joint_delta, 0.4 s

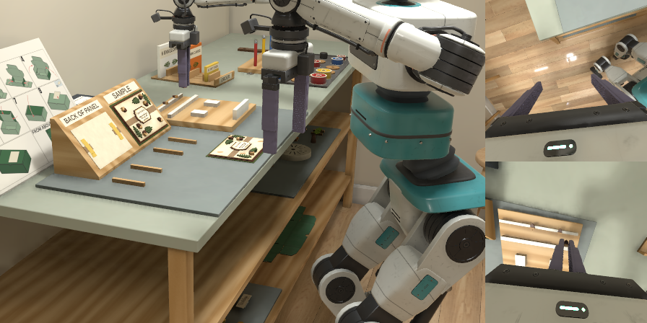R joints 108 58 -117 57 -76 86 20, 524 -534 83, 0 -1 -100, -40 -92 1, 12. L joints 120 67 -97 107 -73 106 6, 400 345 206, 0 0 -100, -57 -82 0, 126. Torso joints 286. Base. Camera 671 1548 626, -15 -92 -36, -99 15 2

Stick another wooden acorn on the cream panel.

R582572476828471495658496 L501499501499501501500500 T499 B500500500
